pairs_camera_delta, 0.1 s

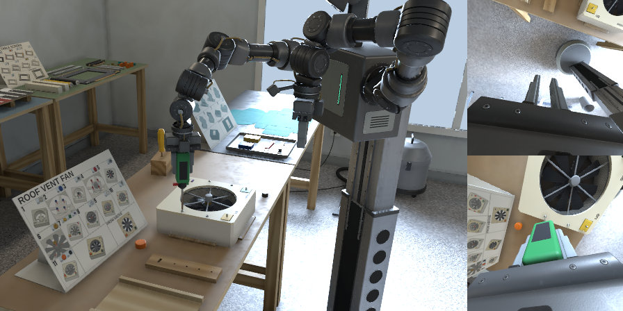R -166 45 1550, -4 93 37, 97 -5 24, 42. L 177 -36 1235, -3 93 38, 27 -36 90, 20. Base. Camera 878, 3 -93 -38

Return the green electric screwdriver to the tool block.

R: position x=-5 y=-20 z=+10 rotation rx=+0.0 ry=+0.2 rz=-0.4 grip=-10 | L: position x=-1 y=+0 z=+0
